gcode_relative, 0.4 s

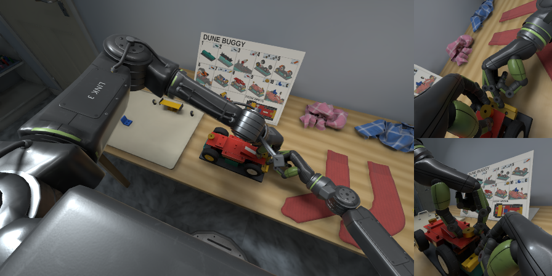R 442 -62 64, -5 85 -52, 89 28 37, 0, tips 21 44 80, 18 42 122, 6 43 75, -10 40 66, -22 39 60. L 443 -36 99, -1 1 -100, -77 63 1, 18, tips 14 -29 124, 23 -63 125, 6 -61 124, -10 -42 56, -22 -42 51. Base. Head 22 55. Camera 88 28 624, 53 22 -82, 38 -93 0

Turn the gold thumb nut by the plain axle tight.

T1 M100 (index) 0.6 0.2 0.0
T2 G91 G1 X0.2 Y0.3 Z0.3 A0.3 B0.2 C27.8 S23.4
T2 M100 (thumb) -0.5 8.3 1.0
T2 M100 (index) 0.2 -4.7 0.3
T2 M100 (middle) -0.5 -3.2 0.1
